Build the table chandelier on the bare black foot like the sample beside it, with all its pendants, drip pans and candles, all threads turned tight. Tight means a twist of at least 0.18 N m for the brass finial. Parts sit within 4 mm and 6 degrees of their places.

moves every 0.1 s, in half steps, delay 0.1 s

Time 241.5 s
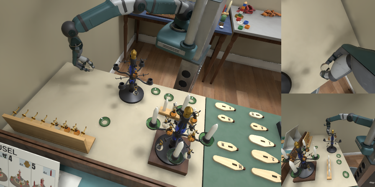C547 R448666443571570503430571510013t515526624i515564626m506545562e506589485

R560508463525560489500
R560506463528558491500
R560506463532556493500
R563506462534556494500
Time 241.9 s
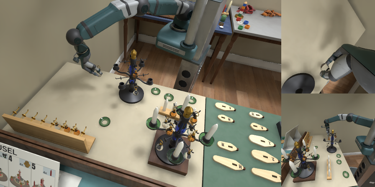C547 R460668434574566486448569550013t515526624i515564626m506545562e510590479

R563506462536554498500
R563504462538550501500
R559504462538546501500
R547504470533536503500
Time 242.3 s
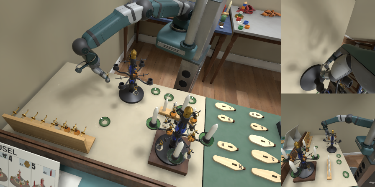C547 R473669425567571478473551582013t515526624i515564626m506545562e515593472

R534504480523526504500
R518500492512514503500
hold
hold
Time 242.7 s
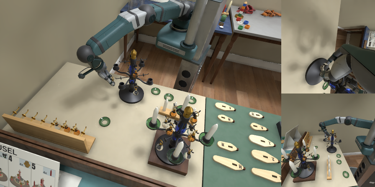C547 R478670422563575478482541590013t515526624i515564626m506545562e517596469

hold
hold
R507502504
R517506507500498500500
